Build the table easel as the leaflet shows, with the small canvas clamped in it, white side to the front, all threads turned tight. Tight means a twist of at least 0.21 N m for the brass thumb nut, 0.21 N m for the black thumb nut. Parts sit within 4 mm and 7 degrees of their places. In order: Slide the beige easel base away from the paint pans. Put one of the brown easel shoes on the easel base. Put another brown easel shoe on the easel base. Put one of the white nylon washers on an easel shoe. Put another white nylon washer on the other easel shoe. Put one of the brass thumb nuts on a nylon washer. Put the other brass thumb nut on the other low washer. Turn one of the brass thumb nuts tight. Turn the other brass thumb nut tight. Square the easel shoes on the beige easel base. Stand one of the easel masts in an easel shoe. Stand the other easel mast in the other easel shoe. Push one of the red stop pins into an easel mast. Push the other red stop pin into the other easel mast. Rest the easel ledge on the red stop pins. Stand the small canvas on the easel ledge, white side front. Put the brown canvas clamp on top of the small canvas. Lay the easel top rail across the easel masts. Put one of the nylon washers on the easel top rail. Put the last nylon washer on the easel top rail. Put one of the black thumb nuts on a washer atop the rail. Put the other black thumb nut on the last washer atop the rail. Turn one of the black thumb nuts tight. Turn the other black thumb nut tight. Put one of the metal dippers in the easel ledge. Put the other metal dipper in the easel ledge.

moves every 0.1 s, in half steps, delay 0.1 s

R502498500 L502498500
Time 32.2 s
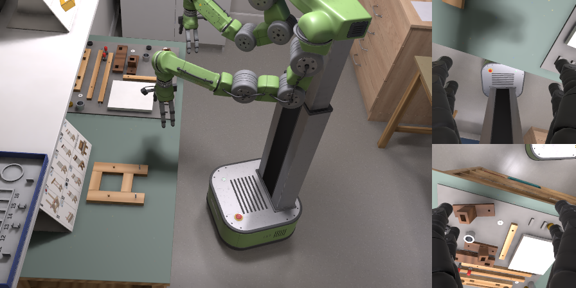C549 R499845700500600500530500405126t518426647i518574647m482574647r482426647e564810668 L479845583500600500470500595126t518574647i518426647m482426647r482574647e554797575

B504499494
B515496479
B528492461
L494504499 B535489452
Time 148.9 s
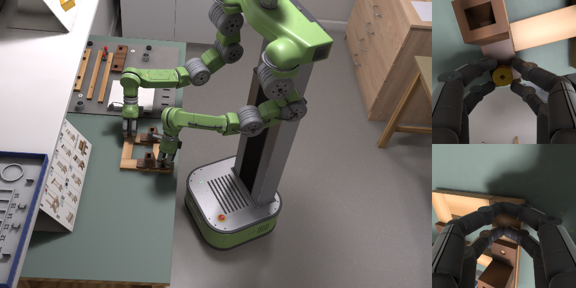C549 R443888586500591459500541591000t518493645i518506644m482506644r482493646e511845646 L484883550491600500528503596018t518517647i518483647m482481647r482517647e564834567

L500500498506432501500
L500498500508400501500
L502500500510390500500
L502500500510388500500
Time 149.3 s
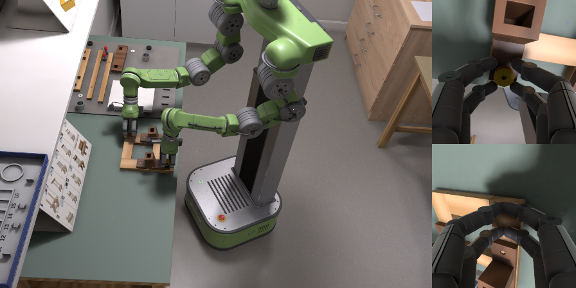C549 R444888586500591459500541591000t518493645i518506644m482506644r482493646e511845646 L484883550491600500477498597017t518516647i518483647m482483647r482517647e564836566

L500498500510388500500
L500498500510390498500
L500500502510390498500
L502500502510388500500
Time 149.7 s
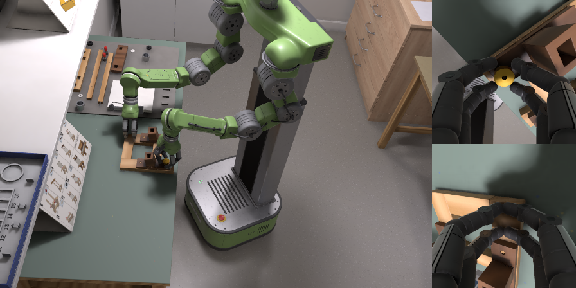C549 R444888586500591459500541591000t518493645i518506644m482506644r482493646e511845646 L484883549491600500414492550017t518516647i518483647m482484647r482516647e563840566

L502500502510388500500
L502498500510388500500
L500498500510388498500
L500500500510388498500
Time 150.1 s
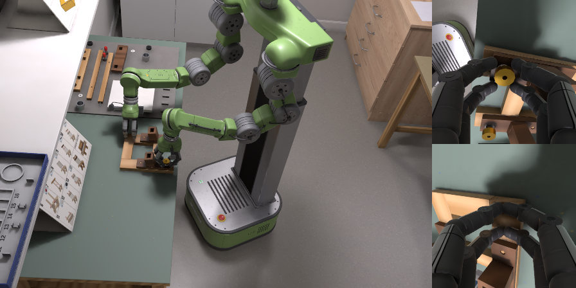C549 R444888586500591459500541591000t518493645i518506644m482506644r482493646e511845646 L484883550491600500405491471017t518516647i518483647m482484647r482516647e562844566

L500500500510390500500
Ri500500501 L500500502510390500500
L502500500510388498500
L502500500510388498500
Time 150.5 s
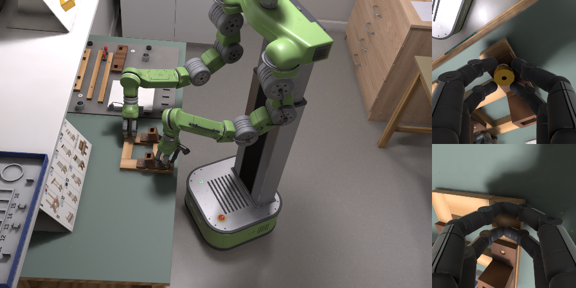C549 R444888586500591459500541591000t518493646i518506644m482506644r482493646e511845646 L484883550491600500456496410017t518516647i518483647m482484647r482516647e560848566

L500498500510390500500
L500498502510390500500e496506499
L502500500510390498500e498500500
L502500500510388498500e498498500
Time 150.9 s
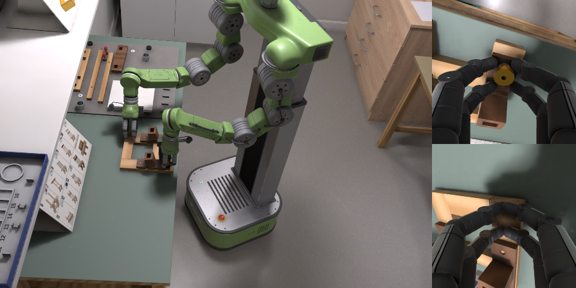C549 R443888586500591459500541591000t518493646i518505645m482506644r482493646e511845646 L484883550491600500534503406017t518516647i518483647m482484647r482516647e559850565

Rr500503499 L500500500510388500500e498500500
L500498502510390500500
L502498502510390500500e498502500
L502500500510388500500e500498500
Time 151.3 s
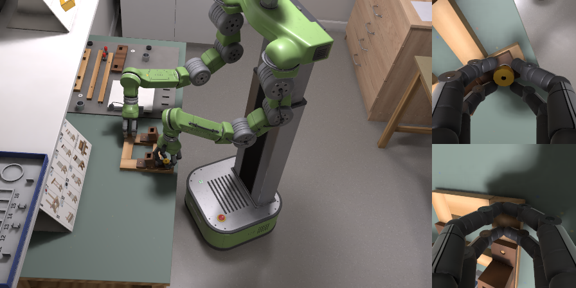C549 R443888586500591459500541591000t518493646i518505645m482506644r482493646e511845646 L484883550491600500591508460017t518516647i518483647m482484647r482516647e559851565

L502500500510388500500e500498500
L502500502510388500500e498500500
L500498502510388500500
L500500500510390500500t500494500i500506500m500506500r500495500
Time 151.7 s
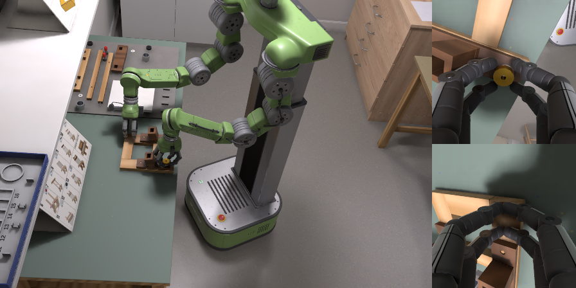C549 R443888586500591459500541591000t518493646i518505645m482506644r482493646e511844646 L484883550491600500591508540017t518516647i518483647m482484647r482516647e559851565

Rt500501499 L500500500510390498500
L502500500508412499500t500494500i500507500m500506500r500495500
L502498500504454499500t500494500i500507500m500506500r500494500
Rt500502499 Lt500494500i500507500m500506500r500494500
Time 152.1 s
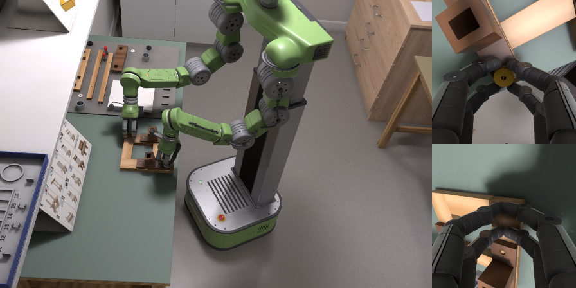C549 R443888586500591459500541591000t518492645i518505645m482506644r482493646e511844646 L484883550491600500545504589005t518511647i518489647m482489647r482512647e558853565

Lt500499499i500504499m500506499r500494500
Lt500497498i500505498m500504498r500497499
L502500500496524501500t500493497i500509495m500509496r500492496
L500500502494568501500t500491497i500512495m500511495r500490495
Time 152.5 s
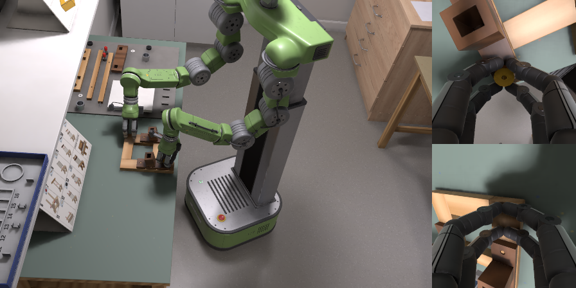C549 R443888586500591459500541591000t518492645i518505644m482506644r482493646e511844646 L484883549491600500545504589001t518509647i518492648m482492647r482509648e558853565

L500498502492598501500t500492497i500511495m500509496r500490495
L502498500490610502500t500493497i500511495m500509496r500491496
Rr500503498 L500498500490612502500t500492496i500513494m500511495r500489495
Rm500501500 L502498502490610500500t499491496i500514493m500512494r500488494
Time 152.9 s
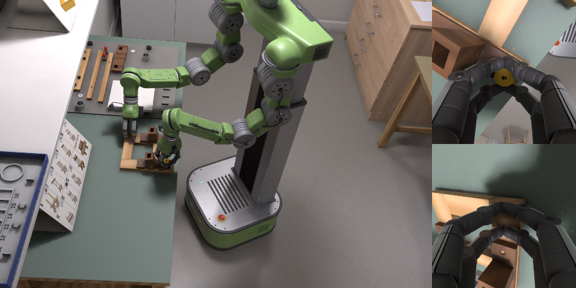C549 R443888586500591459500541591000t518492645i518505644m482506644r482493646e511844646 L484883549491600500592508539000t519506646i518494647m482495646r482507646e559852565

L502498502490610500500
Rr500503499 L502498500490610500500t499493497
L502498500490612500500
L502498500490612502500
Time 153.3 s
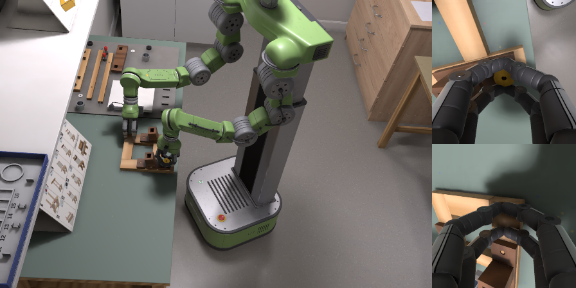C549 R443889586500591459500541591000t518492645i518505644m482506644r482493645e511844646 L484883550491600500592508461000t519503645i518496646m482498645r482504645e560849566

Rm500500501 L502498500490610502500
L502496500490610502500
L500496500488610502500
L500498500488610502500
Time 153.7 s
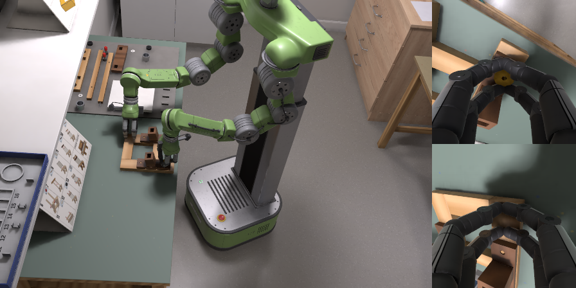C549 R443888586500591459500541591000t518492645i518505644m482506644r482493646e511844646 L484883550491600501535504407000t519502645i518496645m482498645r482504645e561845566

L502496500488612502500
L502496500490610502500
L500498500490610502500
L502496500490610502500
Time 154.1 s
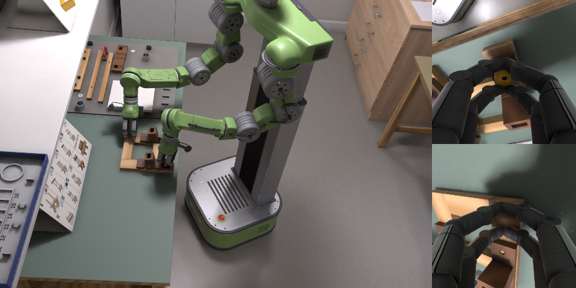C549 R443888586500591459500541591000t518492645i518505644m482506644r482493646e511844646 L484883550491600500457497410000t519502645i518496645m482498645r482504645e562842566

L502496500490612502500
L502498502490612502500
L500496502490610502500
L500496502490610502500
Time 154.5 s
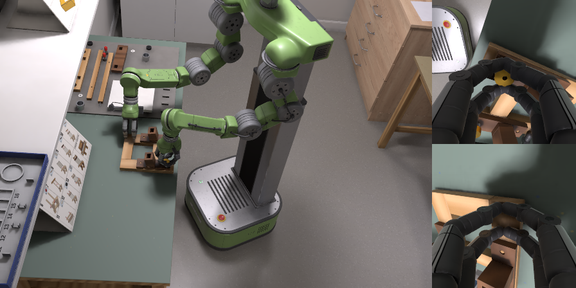C549 R443888586500591459500541591000t518492645i518505645m482506644r482493646e511844646 L484883549491600500405492469000t519503645i518496645m482498645r482504645e563839566

L500496502490610502500
L500496502490612502500
L500496502490610502500
L500496502490610502500e500496500
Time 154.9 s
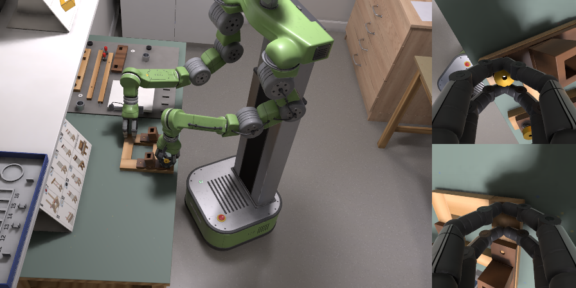C549 R443888586500591459500541591000t518492645i518505645m482506644r482493646e511844646 L484883549491600500412492547000t519503645i518496646m482499644r482504645e564836566

L500498502490612500500e498504500
L500498502490610500500
L500496502490612502500e500494500
L502496502490612502500e500500500
